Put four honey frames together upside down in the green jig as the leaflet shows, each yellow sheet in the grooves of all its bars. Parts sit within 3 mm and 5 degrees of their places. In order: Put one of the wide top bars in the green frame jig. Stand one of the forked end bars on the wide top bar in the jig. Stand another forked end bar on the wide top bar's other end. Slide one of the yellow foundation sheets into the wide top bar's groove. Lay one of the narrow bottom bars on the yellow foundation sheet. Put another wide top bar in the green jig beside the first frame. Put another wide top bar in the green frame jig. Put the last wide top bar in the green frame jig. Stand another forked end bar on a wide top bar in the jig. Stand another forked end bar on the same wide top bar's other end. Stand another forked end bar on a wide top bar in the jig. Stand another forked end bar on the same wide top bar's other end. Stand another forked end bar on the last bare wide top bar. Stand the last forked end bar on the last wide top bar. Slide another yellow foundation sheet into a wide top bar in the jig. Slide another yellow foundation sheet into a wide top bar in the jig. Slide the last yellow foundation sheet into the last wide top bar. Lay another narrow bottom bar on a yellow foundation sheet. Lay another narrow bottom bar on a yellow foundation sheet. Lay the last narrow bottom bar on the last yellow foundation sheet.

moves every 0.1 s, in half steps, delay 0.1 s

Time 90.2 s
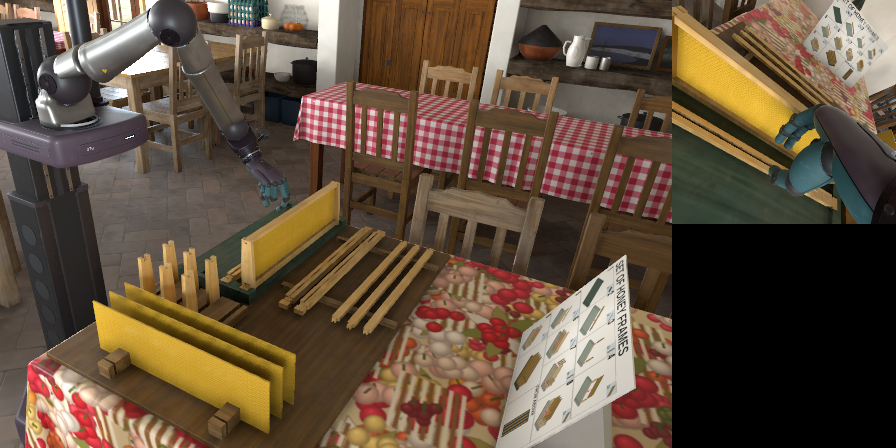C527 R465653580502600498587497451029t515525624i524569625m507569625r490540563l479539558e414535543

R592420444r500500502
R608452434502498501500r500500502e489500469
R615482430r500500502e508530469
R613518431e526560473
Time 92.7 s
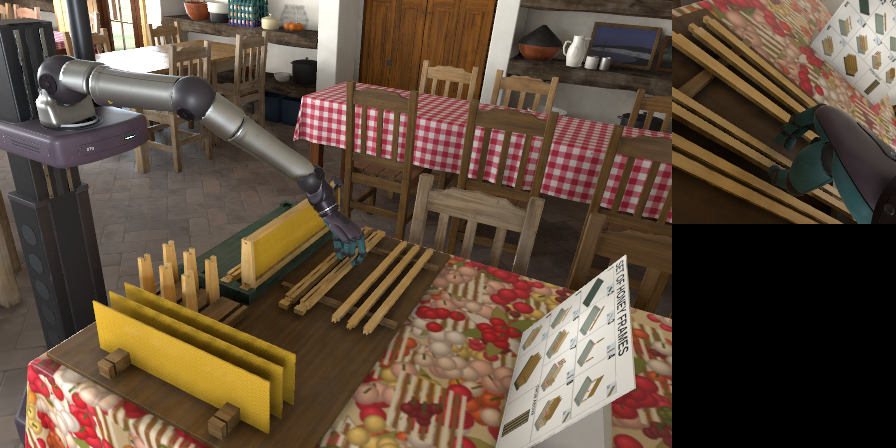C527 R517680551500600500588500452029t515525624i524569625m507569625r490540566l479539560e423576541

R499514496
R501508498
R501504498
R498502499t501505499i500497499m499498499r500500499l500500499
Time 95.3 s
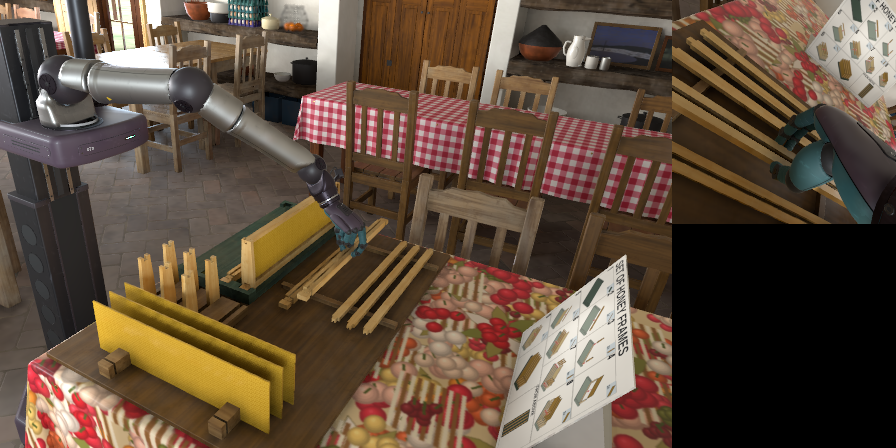C527 R517672550500600500588500452020t515530624i523565625m506566625r490542556l478542551e422569539

R476460503
R459430503
R441408508
R426392514
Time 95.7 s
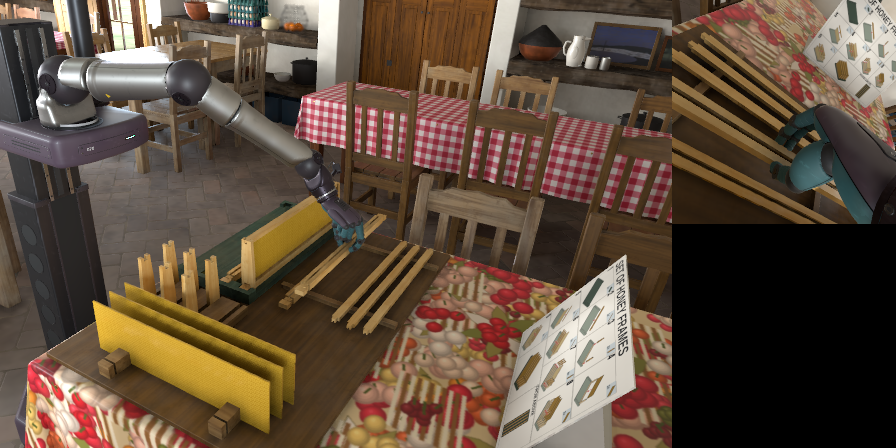C527 R514666551500600500588500452020t515530624i523565625m506566625r490542556l478542551e420558536

R415390521
R404400530499500502500
R395414539
R386434553
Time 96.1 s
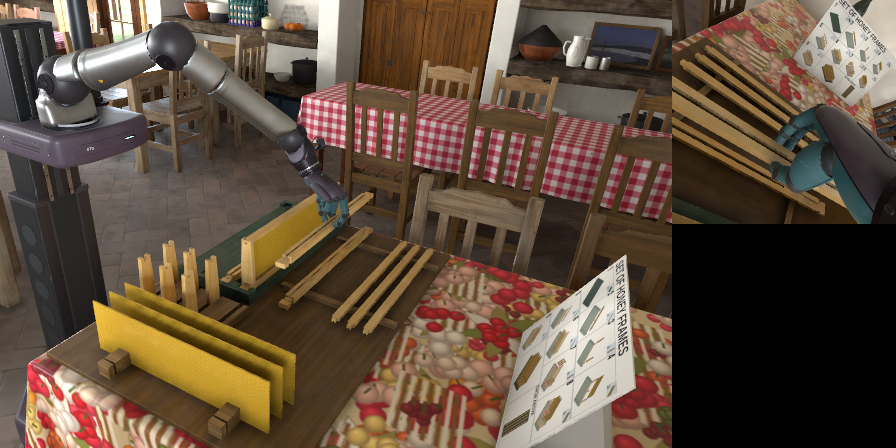C527 R503651554501600500588499452020t515530624i523565625m506566625r490542556l478542551e415543534

R380454564
R378474572e471440518
R379490576499500502500e482458524
R380508577e493474527
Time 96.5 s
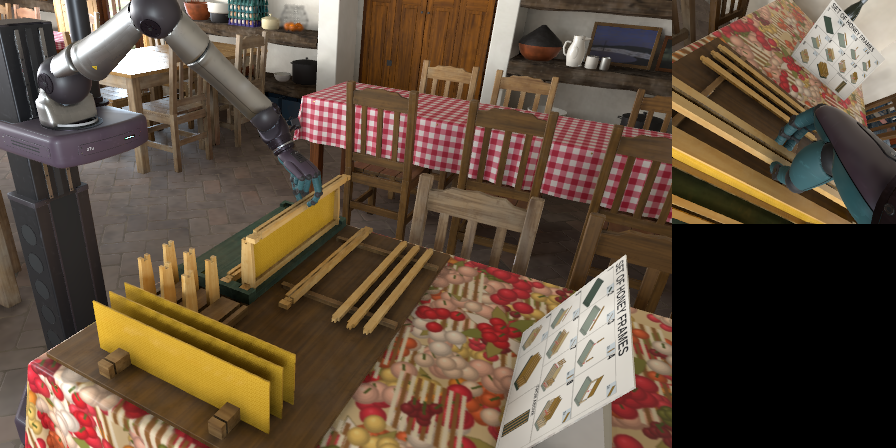C527 R482642565500600499588500452020t515530624i523565625m506566625r490542556l478542551e407527536

R383526576498500499500e508492532
R394550569e525518533
R406576558e541546530
R428602542499500502500e554574528
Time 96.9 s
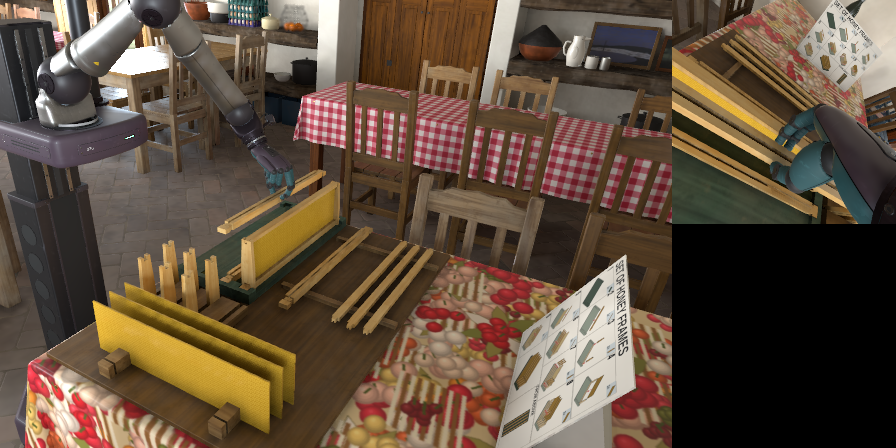C527 R466645575501600499588499452020t515530624i523565625m506566625r490542556l478542551e408526540

R447618527e559596525
R463620515e555600520
R474610510e546602519
R482588505
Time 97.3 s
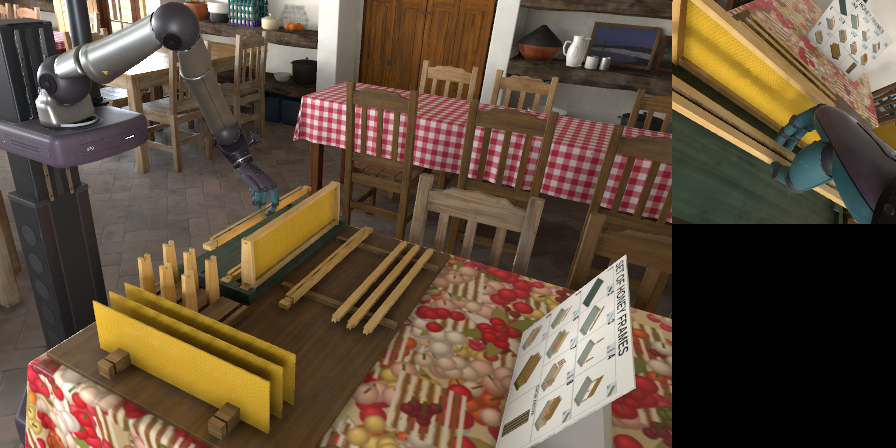C527 R456663581500600498588499452020t515530624i523565625m506566625r490542556l478542551e417539544

R489562503
R494536500
hold
hold
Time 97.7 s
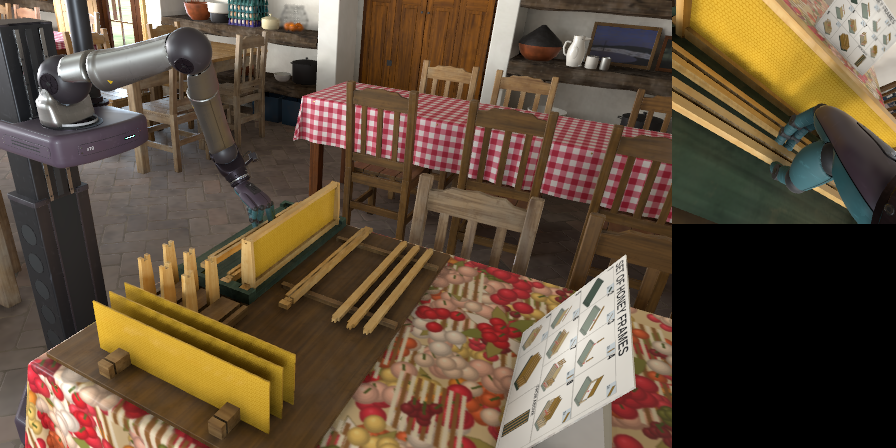C527 R454675582499600498588500452020t515530624i523565625m506566625r490542556l478542551e421550546

hold
hold
R498500499
R496504499498502499500
R496506501
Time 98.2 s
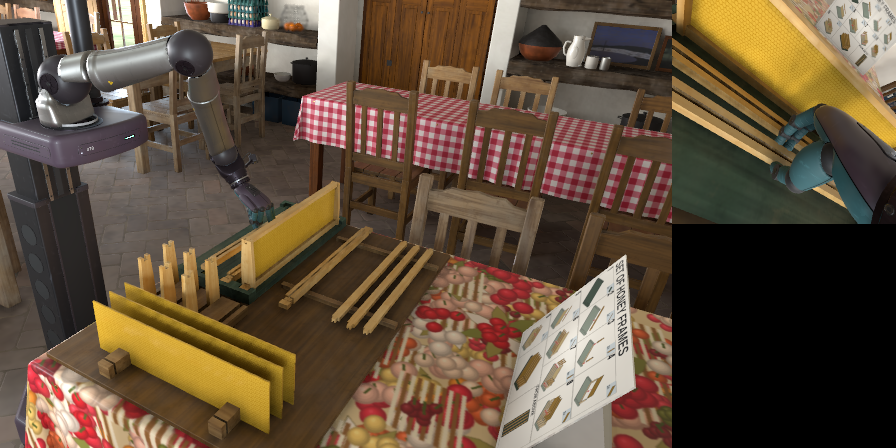C527 R454676582500600498588500452020t515530624i523565625m506566625r490542556l478542551e421551546

R496510501
R499510502
R501508504
R503506505
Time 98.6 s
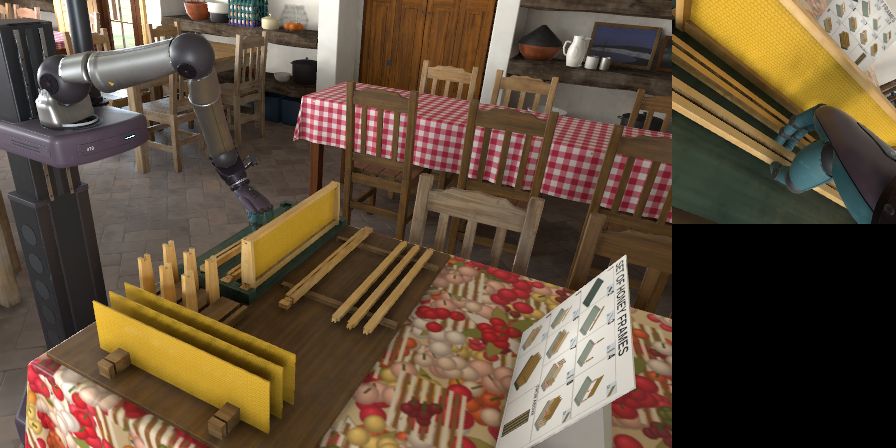C527 R454678582500600497587499451020t515530624i523565625m506566625r490542556l478542551e422552547

R501506504501500498500
R497506501
R496506499503500497500
R496506499i500492498m499492497r500501499
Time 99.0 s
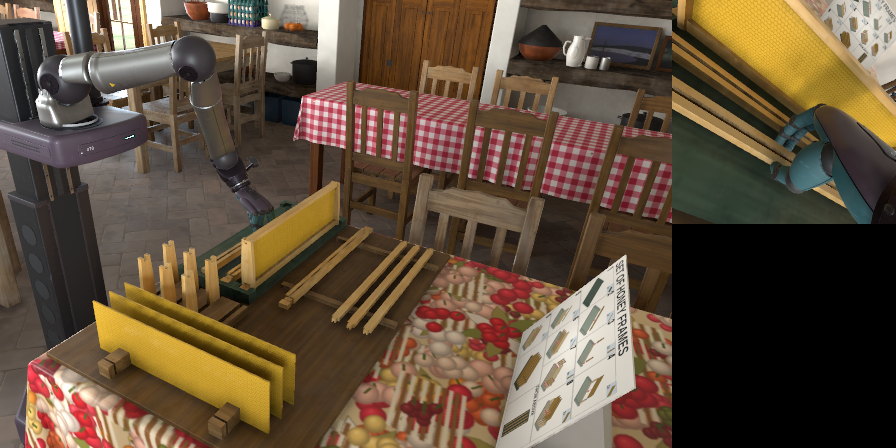C527 R455680583500600498587499451020t515530624i523565625m506566625r490542556l478542551e423554548

R497506497
R497508497
R497510497
hold
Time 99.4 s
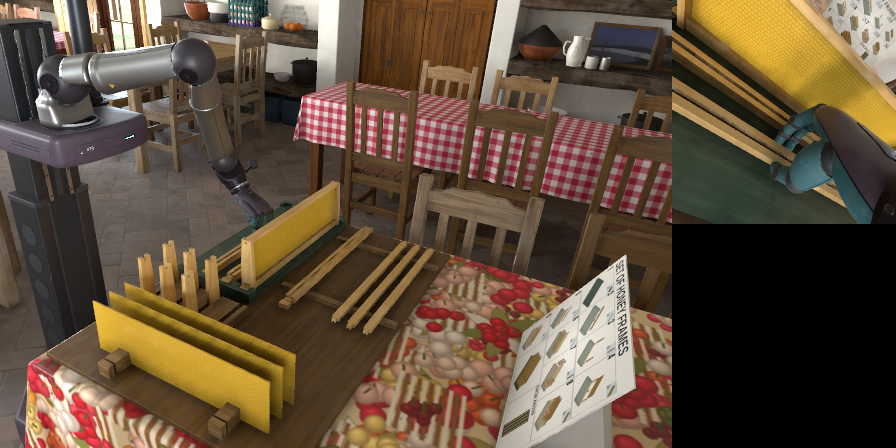C527 R455681583501600499587498451020t515530624i524565625m506566625r490543556l478542551e423555547

R498504499
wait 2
Rt501511497i499494499m500494498
R498496499t500504499i500498499m500498499
Rt500499500i500501500m500501500
R497492501t500497500i500503500m500503500
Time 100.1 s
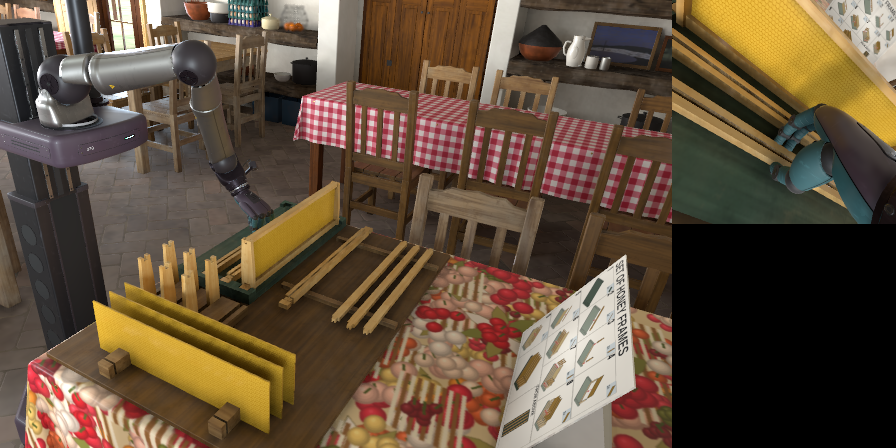C527 R455682582501600499587498451022t515529624i524566625m506566625r490543555l478542551e423556547

R498474499t500496500i500504500m500504500
R500452500t500500499i500501500m500501500
R512420495t500498500i500502500m500501500r500499502l500499501
R526396492i500501500r500498506l501497503e467412479
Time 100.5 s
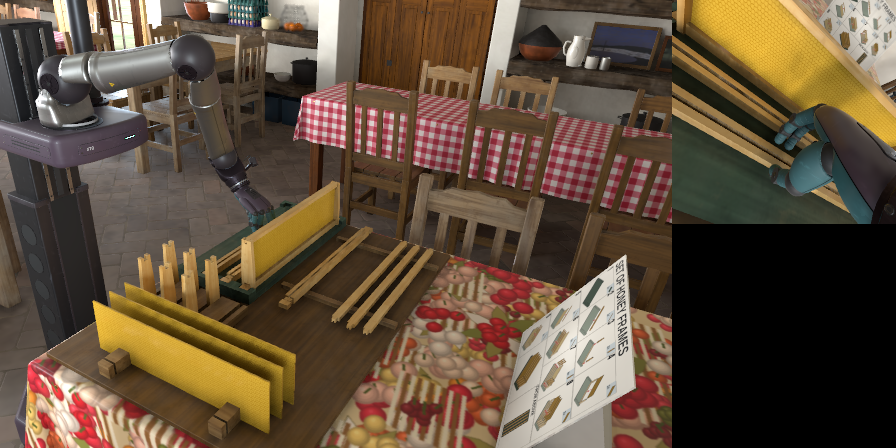C527 R455676583501600499587498451027t515527623i524569625m506569625r490542556l478542551e422550547

R540380486502500501500t500497501r500499504l501498505
R549372484r500498504
R557372479r500499505l500500502
R565376475t500501500i499500500r500499505l500499504
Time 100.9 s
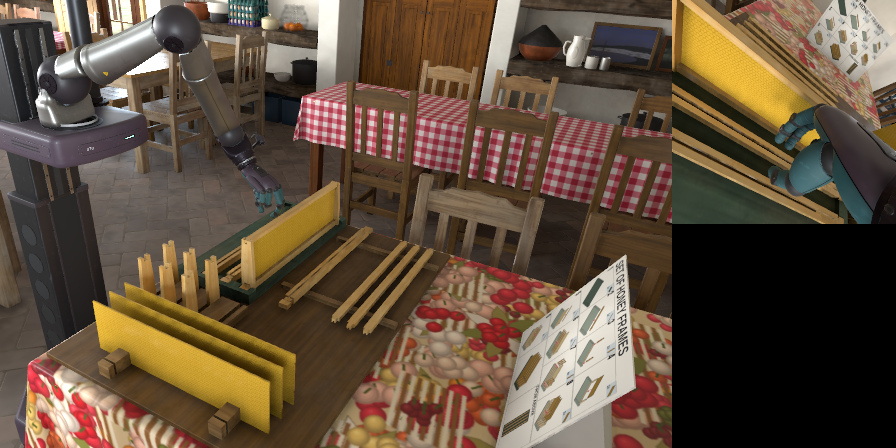C527 R463656580501600499587499451031t515524624i524570625m506569625r490540562l478540556e414534543

R579390465t500501500i499499500r500500502l500500502
R591406454r500500502l500500502e464458476
R601432442l501500502e481488473
R610458435500498500500l501500501e498516468
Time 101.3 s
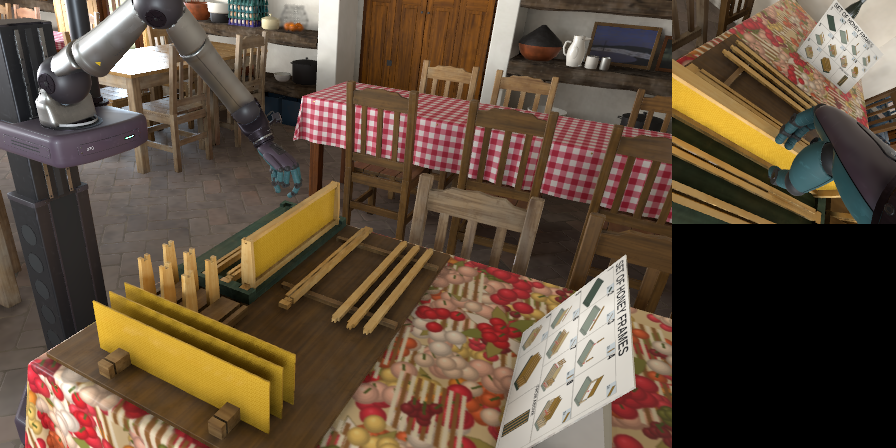C527 R475641575501600499587499451030t515525624i523569625m506569625r490540566l478539558e408526541

R611496429e517542474
R609528430
R594562436500500500500
R580590448
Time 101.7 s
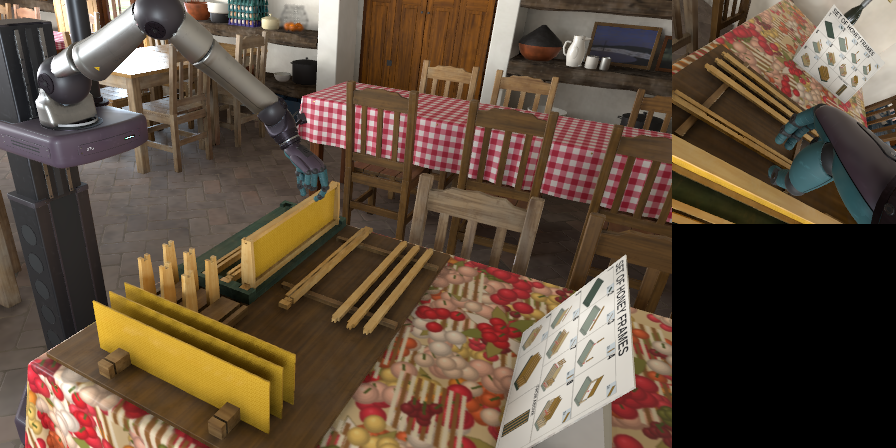C527 R493641564500600500588500452029t515525624i523569625m506569625r490540566l479539559e410531537

R560614463
R547628471
R536630480
R528626484
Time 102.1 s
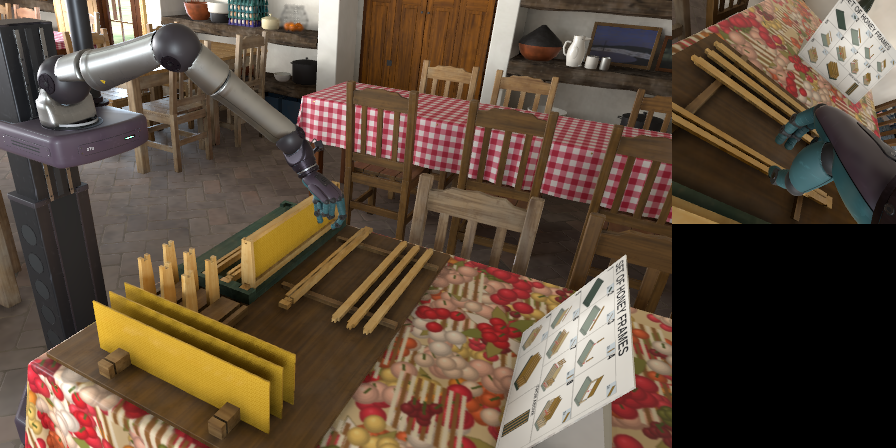C527 R504661557499600500587500452029t515525624i523569625m506569625r490540566l479539559e419551537

R518606491501498498500
R509584497
R503550499
hold
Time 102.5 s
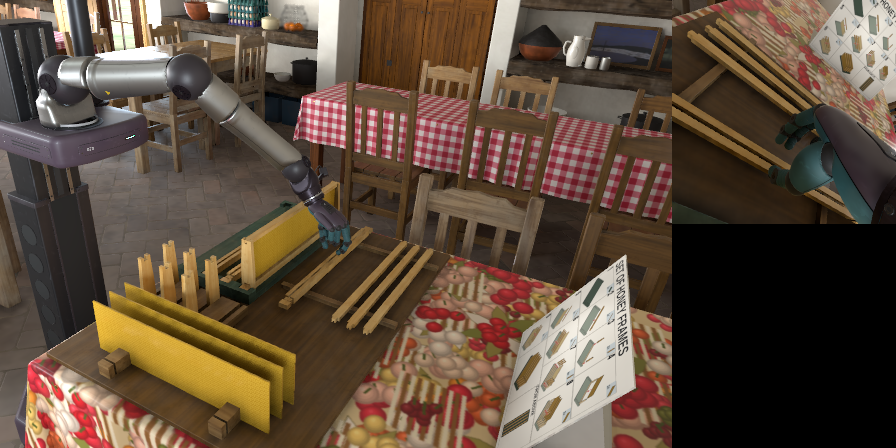C527 R507675556500600500588500452029t515525624i523569625m506569625r490540566l479539559e422562539

hold
hold
hold
R496508501
R496518501
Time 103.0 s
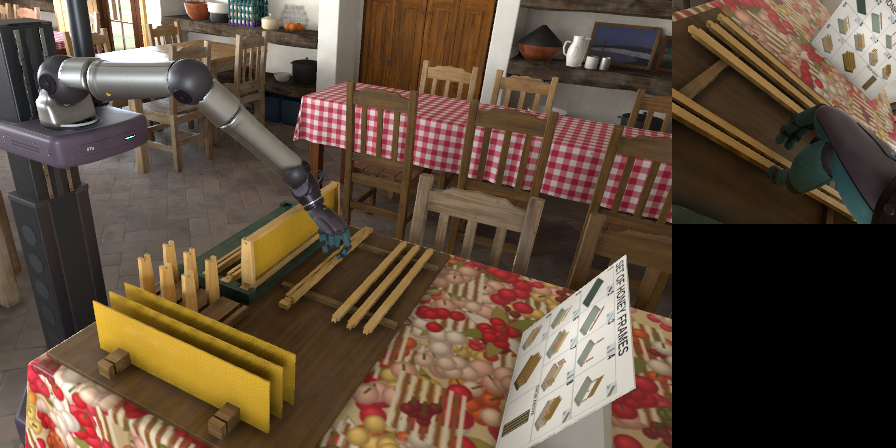C527 R507677556500600500588500452029t515525624i523569625m506569625r490540566l479539559e422565540

R497524501
R498524499
R498524499
R496522499
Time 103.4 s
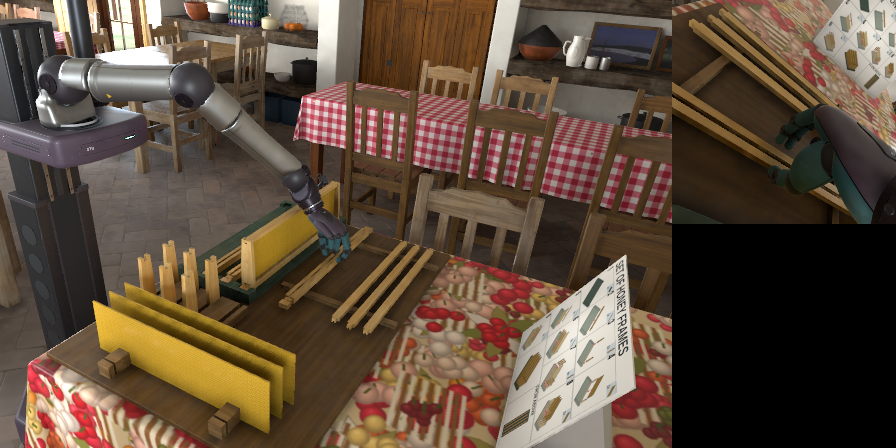C527 R507681556500600500588500452029t515525624i523569625m506569625r490540566l479539559e423568541

R501512498
R504502495m501501500
R504498495t500505499i500498500m500498500r500501499
R501498496t501512498i500495499m500495499r500500497l500500498
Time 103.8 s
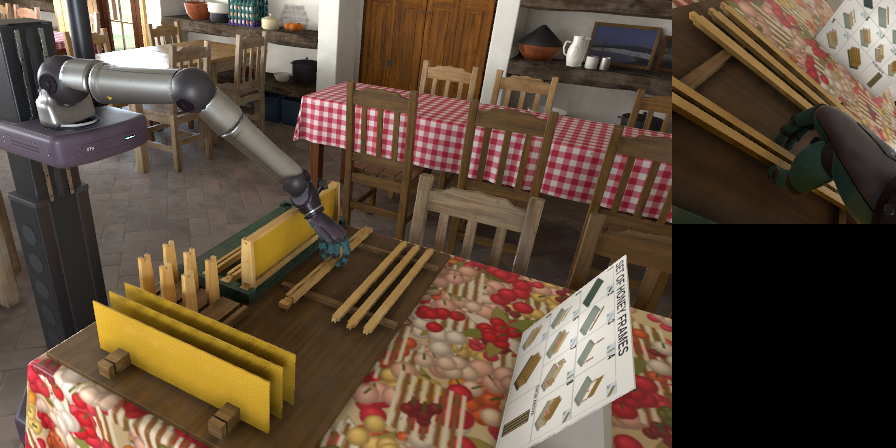C527 R508683556500600500588500452030t515525624i523569625m506570625r490540566l479539559e423570541

Rt502518495i499492498m500492497r500500497
R498498499500502500500t500497501i500501501m500500501r500500501l500500501
Rt500498500i500501500
Rt500506498i500497499m500497499r500501500l501500500
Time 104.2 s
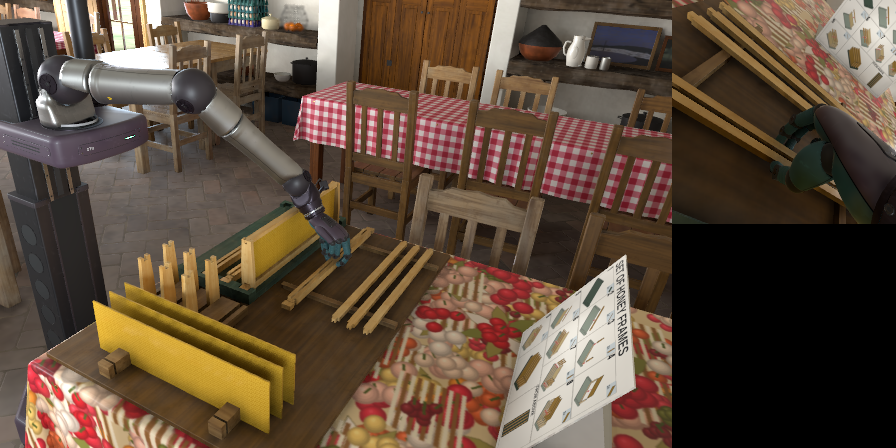C527 R508684555500600500588500452023t515529624i523567625m506567625r490540565l479539558e423570541

Rt501515496i499493498m500493497r500500497l501500497
Rt501516496i499492498m500492497r500500497
Ri499492498r500500497l500500497
R498496499r500500497
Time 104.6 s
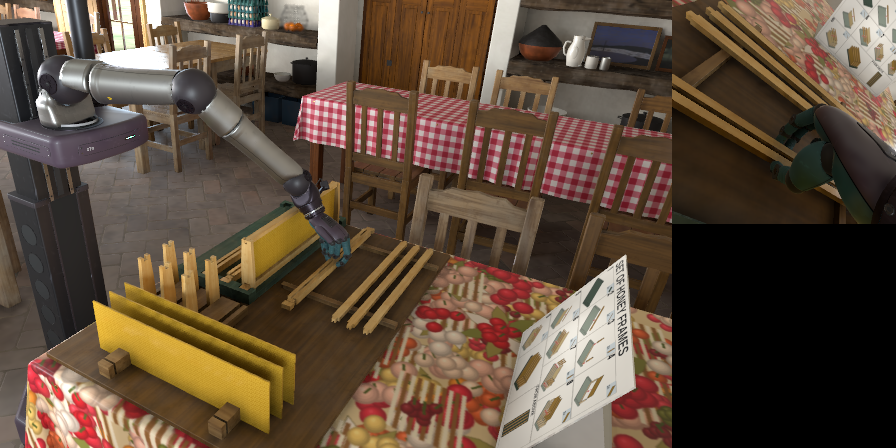C527 R508684555500600500588500452020t515531623i523566625m506567625r490540563l479539556e423570541

R498494499t501515495i499491498m499492497l500500498
R498482499r500500497l500501498
R498470499
R498456499r500501497l500501498
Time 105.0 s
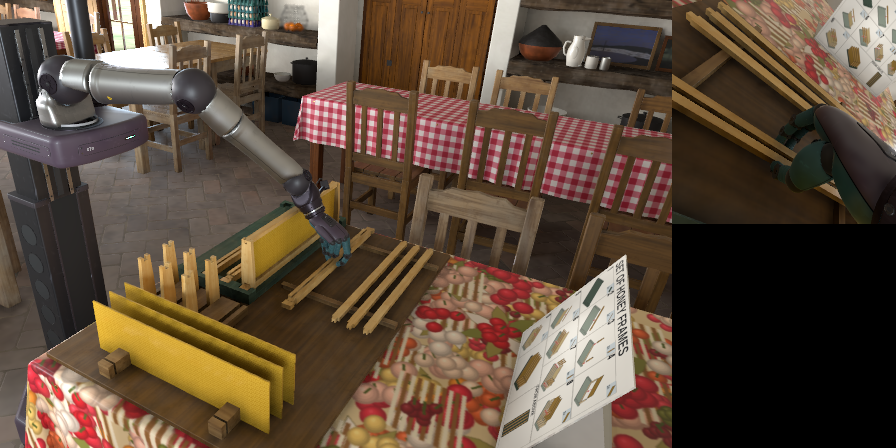C527 R508682555500600500588500452020t515531624i523566625m506566625r490540559l479540554e423569541

R496450499
R498448499
R496454499r499501499l500501499
hold
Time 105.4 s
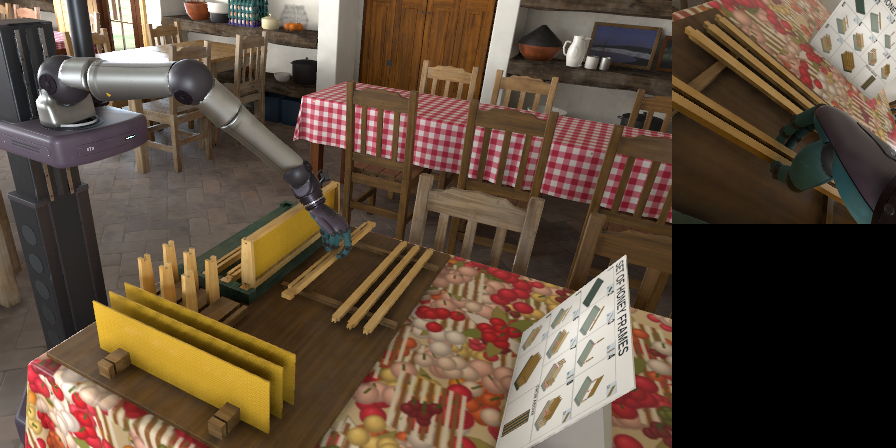C527 R508676555500600500587500452020t515531623i523566625m506566625r490541557l478541552e422564540

R496482499
Rm500492498r500502499
hold
hold
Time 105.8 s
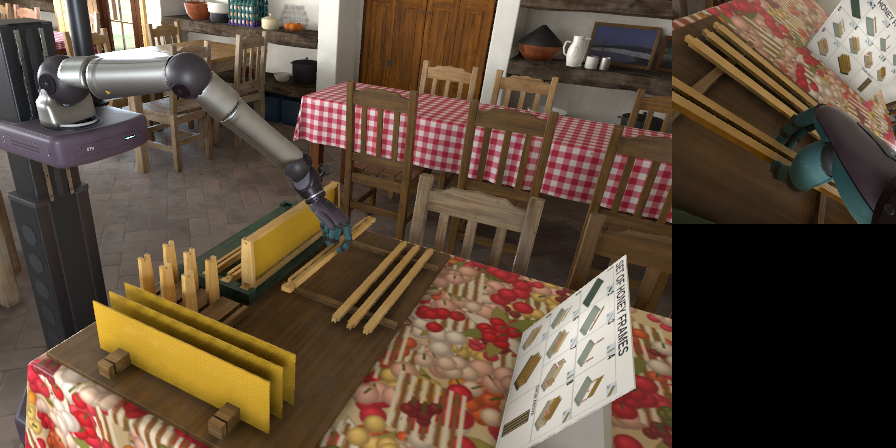C527 R508672555500600500588500452020t515531623i523566625m506566625r490542556l478542551e422561539

R498476499
R496452499
R496414499
R492388499
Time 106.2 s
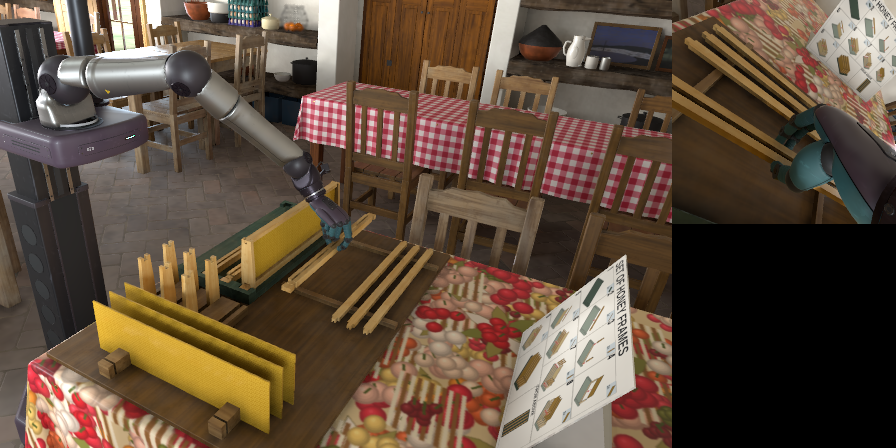C527 R508668555500600500588500452020t515531624i523566625m506566625r490543556l478542551e421557538

R489366501
R480360504
R462364513
R439378525e448402485
